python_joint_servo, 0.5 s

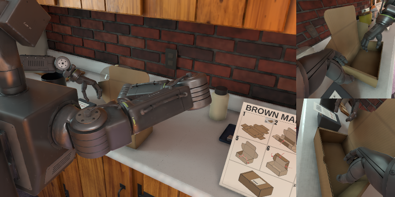R joints 99 37 -115 117 53 -46 62, 485 -47 983, 0 0 -100, 81 59 0, 45, tips 13 10 105, 18 68 105, 3 68 105, -11 69 102, -23 71 92. L joints 91 55 -99 97 119 -41 -7, 527 136 1042, -24 -36 -90, -74 66 -6, 40, tips 13 -13 104, 18 -65 105, 3 -66 105, -10 -66 102, -23 -68 92. Torso joints 779. Base. Camera -331 -542 1589, 81 38 -46, 42 -91 0
right.servo_j([1.723, 0.654, -2.010, 2.042, 0.919, -0.797, 1.078])
right.gripper.move(0.045)
right.move_thumb(0.013, 0.010, 0.105)
right.move_index(0.018, 0.068, 0.105)
right.move_middle(0.003, 0.068, 0.105)
right.move_ring(-0.011, 0.069, 0.102)
right.move_little(-0.023, 0.071, 0.092)
left.servo_j([1.582, 0.955, -1.734, 1.698, 2.083, -0.723, -0.122])
left.gripper.move(0.040)
left.move_thumb(0.013, -0.013, 0.104)
left.move_index(0.018, -0.065, 0.105)
left.move_middle(0.003, -0.066, 0.105)
left.move_ring(-0.010, -0.066, 0.102)
left.move_little(-0.023, -0.068, 0.092)
torso.move(0.779)
base.move(0.000, 0.000, 0.000)

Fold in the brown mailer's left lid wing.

right.servo_j([1.518, 0.562, -2.012, 1.875, 0.724, -0.738, 1.138])
right.gripper.move(0.046)
right.move_middle(0.003, 0.069, 0.105)
right.move_little(-0.023, 0.070, 0.091)
left.servo_j([1.599, 1.076, -1.764, 1.705, 2.165, -0.685, 0.058])
left.move_middle(0.003, -0.065, 0.105)
base.move(0.000, 0.000, 0.001)
